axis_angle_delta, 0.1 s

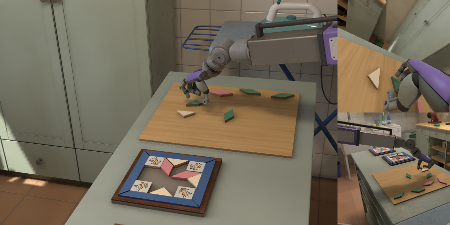R 801 -140 41, 0 0 -100, 94 -33 -1, 21, tips 17 20 105, 17 76 105, 6 36 86, -9 32 78, -18 32 70. Base. Camera 286 1260 814, 35 -80 -48, -92 -38 -4

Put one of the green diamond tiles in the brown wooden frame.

position: 0.5 -3.8 -1.1; rotation: -0.18 -0.07 -0.98 2.5; thumb: 0.0 -0.1 0.0; index: 0.0 0.0 0.0; middle: 0.0 -0.1 0.0; ring: -0.1 -0.1 -0.1; little: 0.1 0.1 0.0
base: 0.0 0.0 0.0
